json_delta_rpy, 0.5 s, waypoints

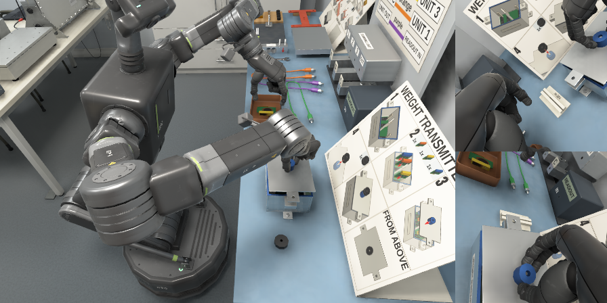R 491 -165 111, -3 2 -100, 45 89 1, 19, tips 14 28 124, 24 64 125, 6 62 126, -11 43 56, -22 41 51. L 428 25 173, 0 1 -100, -97 25 1, 43, tips 15 -7 124, 15 -86 126, 6 -44 74, -10 -40 66, -22 -39 59. Base. Camera 429 -681 669, -13 69 -71, 99 13 -6

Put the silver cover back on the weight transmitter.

{"right": {"position": {"x": -1.1, "y": 0.4, "z": -7.2}, "rotation": {"roll": -2.8, "pitch": 0.8, "yaw": -2.5}, "grip": 0.05, "thumb": {"thumb_x": 3.0, "thumb_y": 17.5, "thumb_z": -5.1}, "index": {"index_x": -1.5, "index_y": -11.2, "index_z": -3.7}, "middle": {"middle_x": 0.0, "middle_y": -4.1, "middle_z": -2.3}, "ring": {"ring_x": -0.2, "ring_y": 0.3, "ring_z": -0.1}, "little": {"little_x": 0.7, "little_y": -0.8, "little_z": 0.8}}, "left": {"position": {"x": 0.1, "y": 0.2, "z": 0.0}, "rotation": {"roll": -0.1, "pitch": 0.0, "yaw": 0.0}, "thumb": {"thumb_x": 0.0, "thumb_y": -0.1, "thumb_z": 0.0}, "index": {"index_x": 0.0, "index_y": -0.9, "index_z": 0.0}, "middle": {"middle_x": 0.0, "middle_y": 0.2, "middle_z": -0.8}, "ring": {"ring_x": -0.1, "ring_y": 0.0, "ring_z": -0.3}, "little": {"little_x": 0.7, "little_y": 0.0, "little_z": -0.7}}, "base": {"forward": 0.0, "left": -0.2, "turn_left": 0.0}}
